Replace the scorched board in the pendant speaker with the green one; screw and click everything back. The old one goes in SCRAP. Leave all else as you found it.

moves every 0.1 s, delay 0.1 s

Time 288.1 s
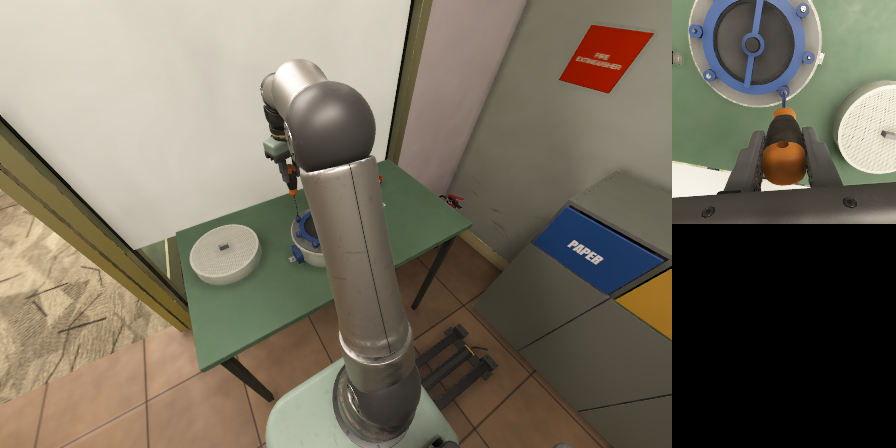C547 R466610399500600500428500431031e496533316

hold
hold
R500496500500477500500
R499491500500452500500
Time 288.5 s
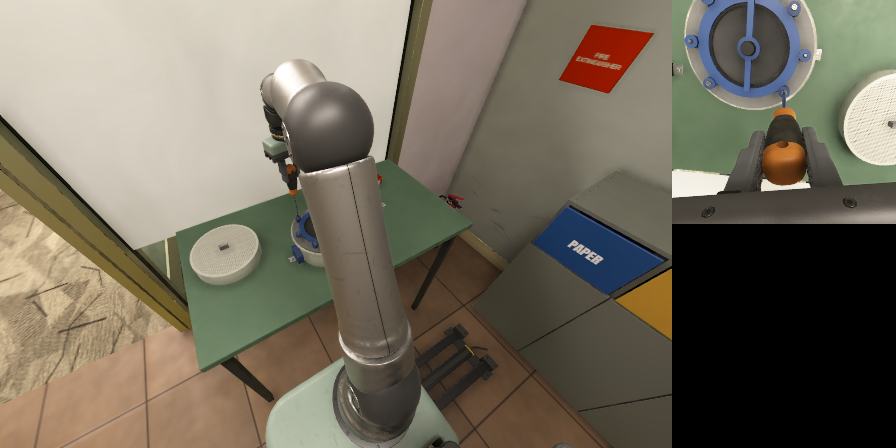C547 R466610399500600500435500424031e496533315

R500493500500443500500
R500499500500441500500
R499502500500441500500
R499502499500441500500
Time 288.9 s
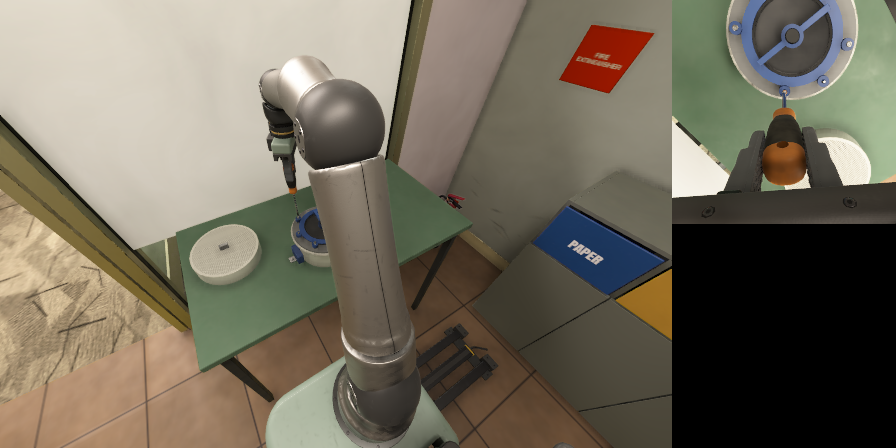C547 R466608399500600500506500400031e499533316

R500501499500441500500
R501501499500441500500e512501505
R501501499500441500500
R501500500500442500500
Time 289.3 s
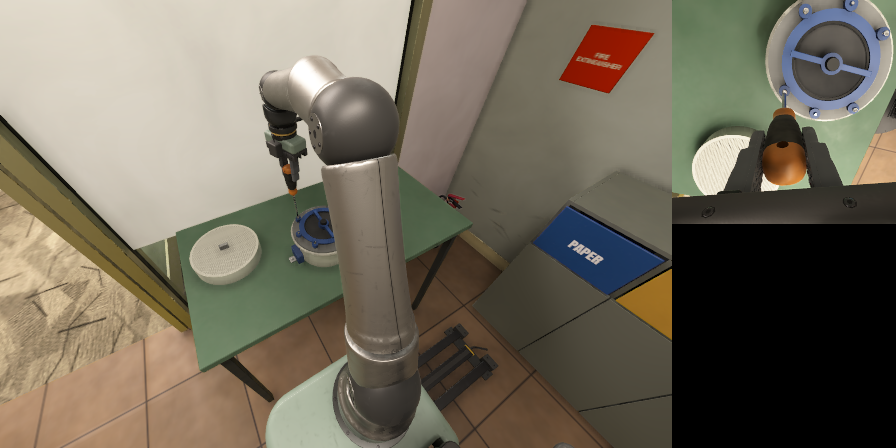C547 R466609398500600500582500443031e503533317

R500500500500441500500
R500500500500441500500
R501500500500441500500
R501500500500442499500
